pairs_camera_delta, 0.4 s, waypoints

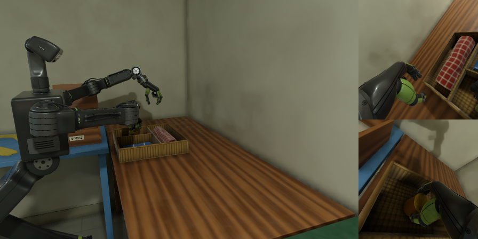R -281 94 1490, 2 97 24, -6 -24 97, 46, tips 15 15 124, 24 75 125, 5 76 125, -10 43 56, -22 42 51. L -166 -110 1574, 3 97 23, -99 0 14, 41, tips 15 -18 124, 24 -75 126, 6 -75 125, -10 -40 66, -21 -39 60. Base. Camera 488, -2 -97 -24

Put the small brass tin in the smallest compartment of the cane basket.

R: position x=+0 y=-1 z=+0 grip=+10 thumb thumb_x=+0 thumb_y=-6 thumb_z=+0 index index_x=+0 index_y=+6 index_z=+0 middle middle_x=-1 middle_y=+6 middle_z=+0 ring ring_x=+0 ring_y=-1 ring_z=+0 little little_x=+1 little_y=+0 little_z=+1 | L: position x=+0 y=+0 z=+0 grip=+1 thumb thumb_x=+0 thumb_y=+0 thumb_z=+0 index index_x=+0 index_y=+0 index_z=+0 middle middle_x=+0 middle_y=+0 middle_z=+0 ring ring_x=+0 ring_y=+0 ring_z=+0 little little_x=+0 little_y=+0 little_z=+0 | base forward=+0 left=+0 turn_left=+0.0
